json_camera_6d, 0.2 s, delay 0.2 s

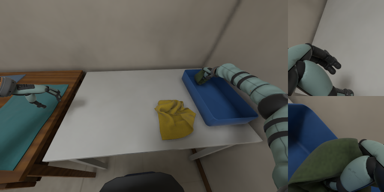R 426 -143 721, -4 44 90, -8 -90 43, 1, tips 12 28 104, 17 41 105, 5 41 105. L -403 28 416, -1 66 75, -70 53 -47, 41, tips 13 -12 105, 18 -66 106, 3 -66 105. Base. Head -6 37. Camera 495, 2 -65 -76
{"right": {"position": [0.426, -0.143, 0.721], "rotation": [-0.995, 0.057, -0.076, -0.084, -0.896, 0.435], "gripper": 0.001, "thumb": [0.012, 0.028, 0.104], "index": [0.017, 0.041, 0.105], "middle": [0.005, 0.041, 0.105]}, "left": {"position": [-0.403, 0.028, 0.416], "rotation": [0.709, 0.537, -0.457, -0.705, 0.528, -0.474], "gripper": 0.041, "thumb": [0.013, -0.012, 0.105], "index": [0.018, -0.066, 0.106], "middle": [0.003, -0.066, 0.105]}, "base": [0.000, 0.000, 0.000], "head": [-0.099, 0.650]}

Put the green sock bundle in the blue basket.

{"right": {"position": [0.425, -0.137, 0.747], "rotation": [-0.995, 0.058, -0.076, -0.085, -0.896, 0.436], "gripper": 0.000, "thumb": [0.015, 0.042, 0.099], "index": [0.017, 0.033, 0.102], "middle": [0.004, 0.038, 0.103]}, "left": {"position": [-0.403, 0.028, 0.416], "rotation": [0.709, 0.536, -0.457, -0.705, 0.529, -0.473], "gripper": 0.041, "thumb": [0.013, -0.012, 0.104], "index": [0.018, -0.066, 0.106], "middle": [0.004, -0.066, 0.105]}, "base": [0.000, 0.000, 0.000], "head": [-0.098, 0.650]}
